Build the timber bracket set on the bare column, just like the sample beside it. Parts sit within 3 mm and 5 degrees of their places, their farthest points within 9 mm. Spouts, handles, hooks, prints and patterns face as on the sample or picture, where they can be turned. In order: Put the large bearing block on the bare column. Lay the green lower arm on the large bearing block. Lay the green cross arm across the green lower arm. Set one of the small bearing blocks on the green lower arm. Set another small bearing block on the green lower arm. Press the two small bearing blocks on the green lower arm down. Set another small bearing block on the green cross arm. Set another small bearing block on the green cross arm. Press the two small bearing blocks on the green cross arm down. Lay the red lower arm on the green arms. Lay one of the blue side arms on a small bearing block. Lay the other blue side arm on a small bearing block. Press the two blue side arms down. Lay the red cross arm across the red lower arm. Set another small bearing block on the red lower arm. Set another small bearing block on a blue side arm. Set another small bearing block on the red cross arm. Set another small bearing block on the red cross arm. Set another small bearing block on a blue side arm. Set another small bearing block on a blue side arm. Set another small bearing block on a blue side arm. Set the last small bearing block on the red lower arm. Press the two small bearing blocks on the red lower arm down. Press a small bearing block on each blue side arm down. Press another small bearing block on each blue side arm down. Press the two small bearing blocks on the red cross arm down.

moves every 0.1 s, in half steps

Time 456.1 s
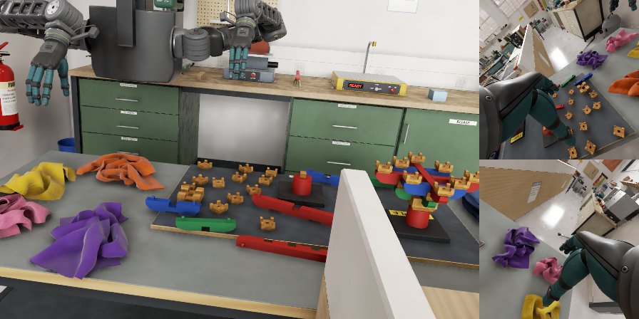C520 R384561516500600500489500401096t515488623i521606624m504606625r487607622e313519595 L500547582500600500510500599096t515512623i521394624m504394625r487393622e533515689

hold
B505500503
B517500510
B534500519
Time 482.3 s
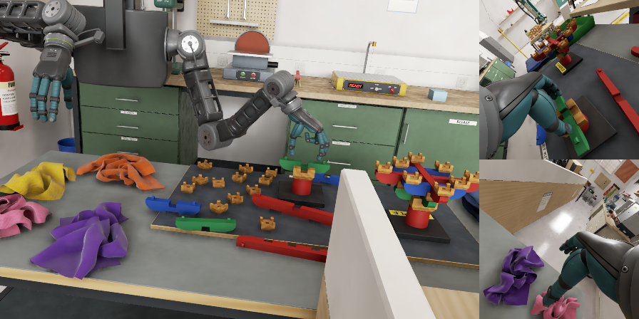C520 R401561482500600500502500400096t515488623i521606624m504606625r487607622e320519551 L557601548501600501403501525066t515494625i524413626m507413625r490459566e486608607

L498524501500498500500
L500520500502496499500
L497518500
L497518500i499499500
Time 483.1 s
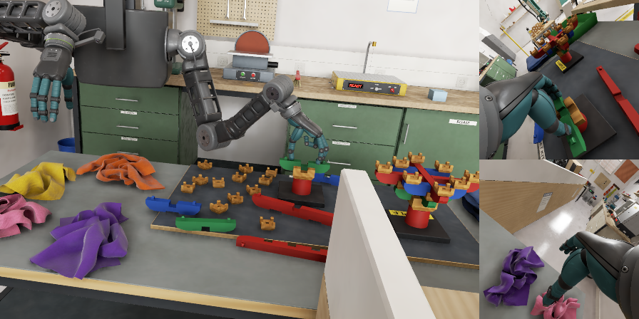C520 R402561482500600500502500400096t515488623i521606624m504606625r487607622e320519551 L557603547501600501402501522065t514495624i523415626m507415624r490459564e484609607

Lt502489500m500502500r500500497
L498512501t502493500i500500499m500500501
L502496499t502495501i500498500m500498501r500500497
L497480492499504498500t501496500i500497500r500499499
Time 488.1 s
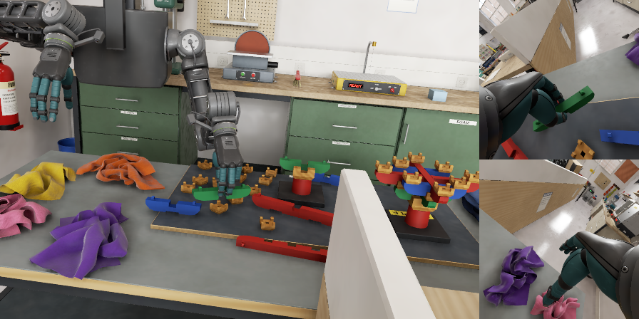C520 R401561482500600500502500400096t515488623i521606624m504606625r487607622e320519551 L498610496500600501466499594016t515471624i523440625m506440625r490460559e480605596

L572458564500460500500
L575464565502462499500
L576470566502462499500r500499499
L578472565502462499500
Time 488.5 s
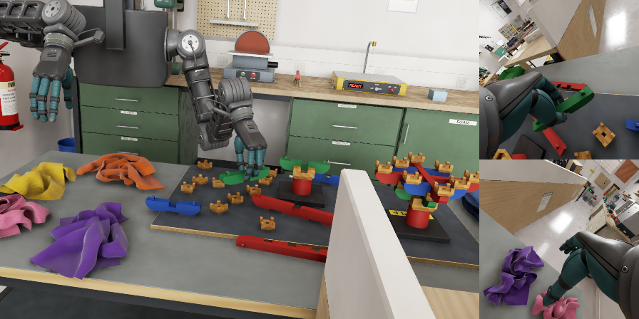C520 R401561482500600500502500400096t515488623i521606624m504606625r487607622e320519551 L513603510501600501442500581016t515471624i523440625m506440625r490458557e483606601

L578472565500462500500
L578472565500460500500r500499499
L576472566502460499500
L575472565502462499500
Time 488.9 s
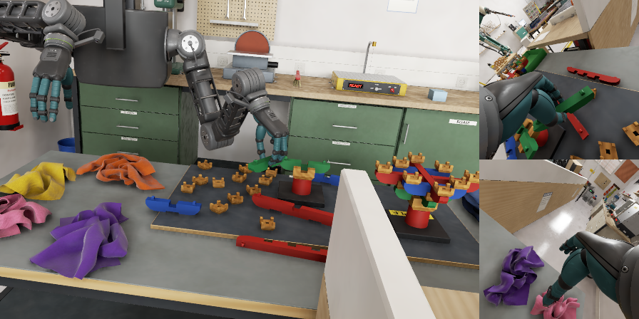C520 R401561482500600500502500400096t515488623i521606624m504606625r487607622e320519551 L527598521501600501424500565016t515471624i523440625m506440625r490457556e487606604

L576472566502462499500
L578474565500462500500
L579478567500460500500
L578484565502462499500
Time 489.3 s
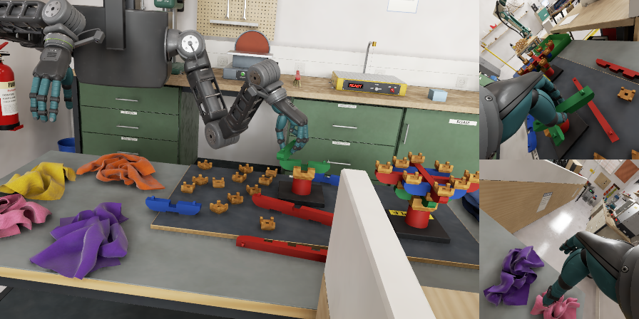C520 R401561482500600500502500400096t515488623i521606624m504606625r487607622e320519551 L544592537500600501408500539016t515471624i523440625m506440625r490457556e491605605

L576498566502462499500
L574512563502462499500
L552528546500468500500
L530536525500478500500
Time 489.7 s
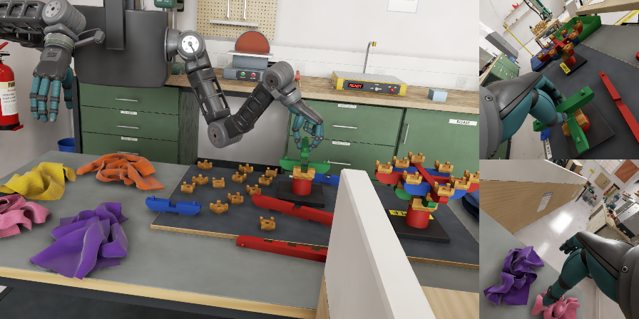C520 R401561482500600500502500400096t515488623i521606624m504606625r487607622e320519551 L556594547500600501402500518016t515471624i523440625m506440625r490457556e494605608

L511530509
L504520502502496499500
hold
hold
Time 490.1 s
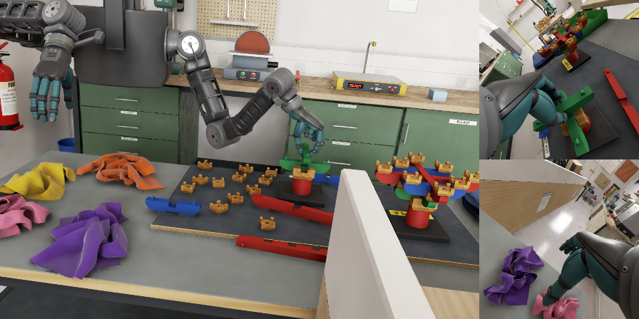C520 R401561482500600500502500400096t515488623i521606624m504606625r487607622e320519551 L557598548501600502401501513016t515471624i523440625m506440625r490457556e492606610

hold
L500506500500502497500
L501510502502504496500
L500516503
L500516500
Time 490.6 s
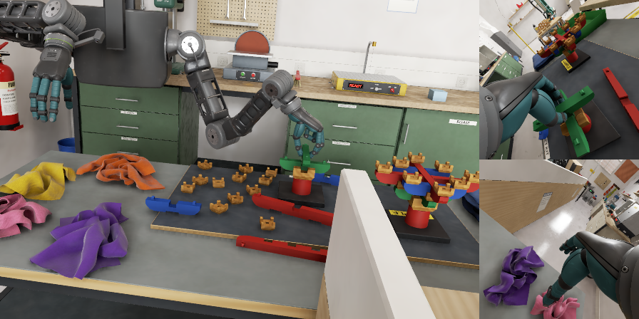C520 R401561482500600500502500400096t515488623i521606624m504606625r487607622e320519551 L558600549503600503401502515016t515471624i523440625m506440625r490457556e492607611

L500516500
L500514500
hold
hold
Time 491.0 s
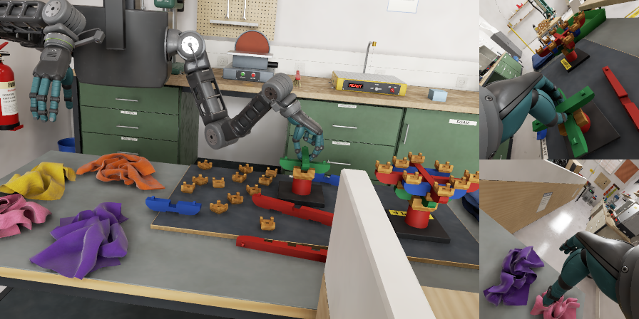C520 R401561482500600500502500400096t515488623i521606624m504606625r487607622e320519551 L558602548503600502401502515015t515471624i523440625m506441624r490457556e491607612

hold
L500504500t500491498i500504499m500503499
L500502500500500500500t500497500i500501500m500501500
L500500500t500501500i500499500m500499500
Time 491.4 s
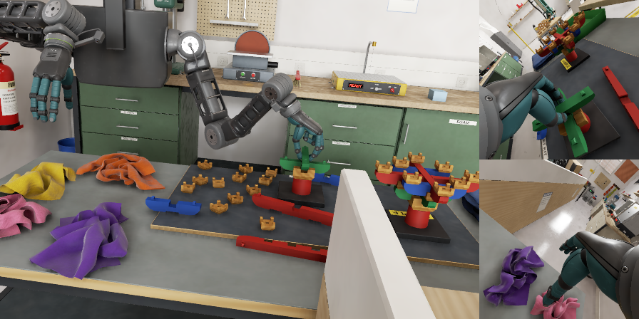C520 R401561482500600500502500400096t515488623i521606624m504606625r487607622e320520551 L558602548503600502401502515016t515472624i524440625m506440625r490457556e491607612

L500498500t500503500i500497500m500497500
L500490500t500504500i500495500m500495500
L500480500500502500500t500516499i500481500m500481500r500502504
L500478500500514500500t501521499i500475500m500475500r500503506
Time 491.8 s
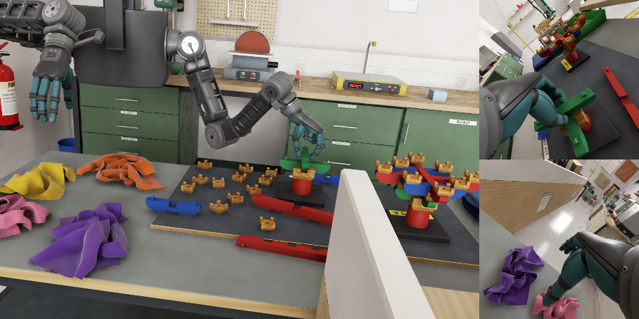C520 R401561482500600500502500400096t515488623i521606624m504606625r487607622e320519551 L558601548503600502401502515024t514475625i524436625m506436625r490457556e492607611

L500484500500526500500t501516500m500480500r500502508
L500492500500536500500t500508500
L500494500501540502500r500500504
L500496500501540502500
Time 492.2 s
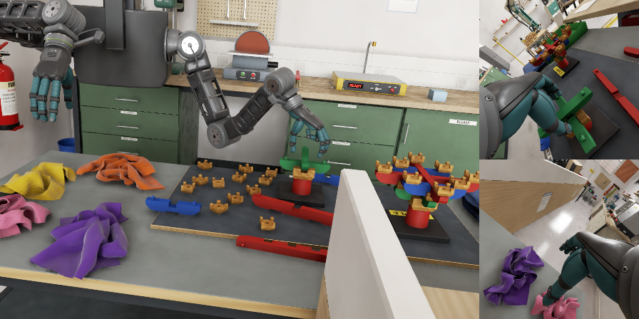C520 R401561482500600500502500400096t515488623i521606624m504606625r487607622e320519551 L558598548503600502407502537065t515494624i524413625m506413625r490460565e493607614

L500494500498540501500
L498496501498542501500
L498496501500542500500
L500496500501542502500
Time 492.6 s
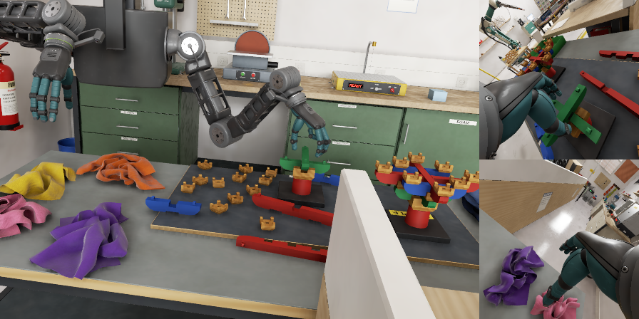C520 R401561482500600500502500400096t515488623i521606624m504606625r487607622e320519551 L557597548502600501419501559066t515494624i524413625m506413625r490460566e495607617

L500494500501540502500
L500494500498540501500
L501496502498540501500
L500496500500542500500
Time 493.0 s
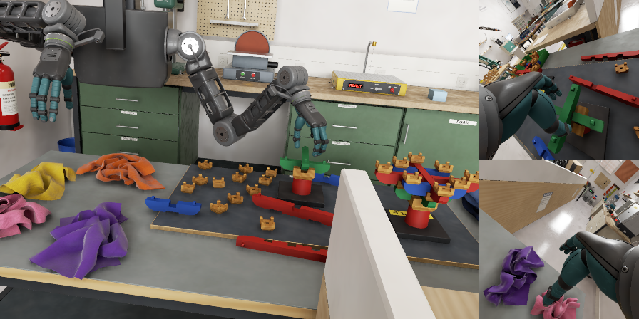C520 R401561482500600500502500400096t515488623i521606624m504606625r487607622e320519551 L557596548502600501442500582066t515494624i524413625m506413625r490460566e498605619

L500496500500542500500
L498496501500542500500
L498496501500540503500
L498496501500540503500
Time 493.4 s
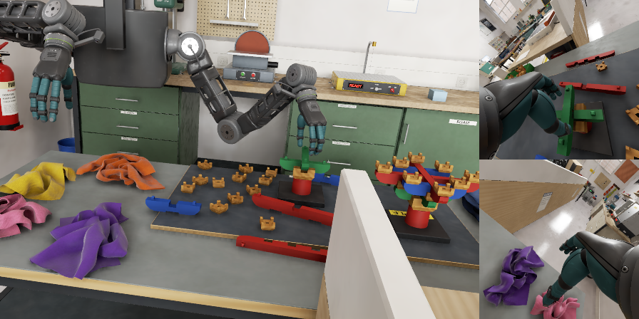C520 R401561482500600500502500400096t515488623i521606624m504606625r487607622e320519551 L557595548501600500468500595066t515494624i524413625m506413625r490460566e502603621

L500494500500540500500
L497494500500542500500
L497496500500542500500
L497496500498542501500e534476520
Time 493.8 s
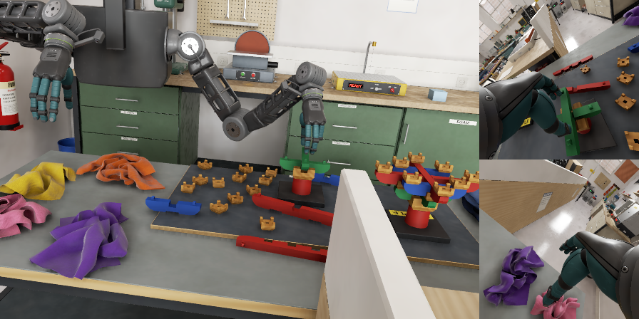C520 R401561482500600500502500400096t515488623i521606624m504606625r487607622e320519551 L557594548501600500497500600066t515494624i524413625m506413625r490460566e507600621

L498496501498540501500e547468538
L497498502500534500500e543468540
L497502502500528500500
L496516498500516500500
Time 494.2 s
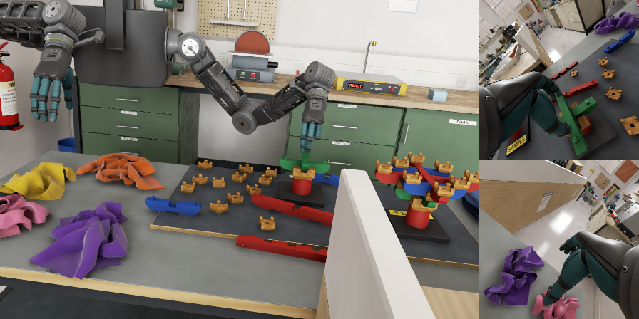C520 R401561483500600500502500400096t515488623i521606624m504606625r487607622e320519551 L556593549501600500521500598066t515494624i524413625m506413625r490460566e515594627

L496528498
L498534501501500502500
L500530503
L501524502
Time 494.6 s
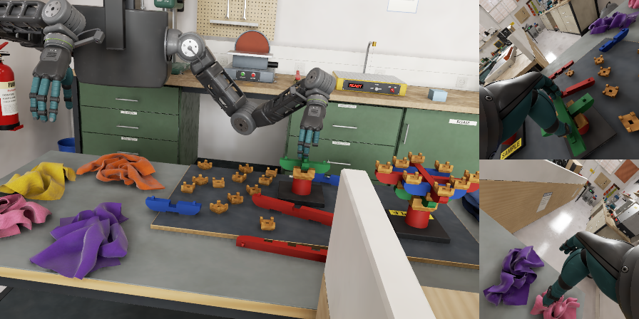C520 R401561482500600500502500400096t515488623i521606624m504606625r487607622e320519551 L556598549500600499524501597066t515494624i524413625m506413625r490460566e513596628

L501526502m500499501
L500526503
L500524503501498502500t500499500
L500528503
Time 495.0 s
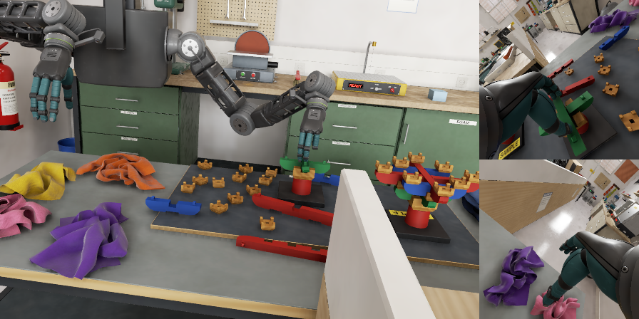C520 R401561482500600500502500400096t515488623i521606624m504606625r487607622e320519551 L556601548500600500523500597066t517494624i524413625m507413625r490460566e512596628

L498534504
Lt497499500m499498501
L499534506t496498501m498498502
Lt495498501
Lm498497502
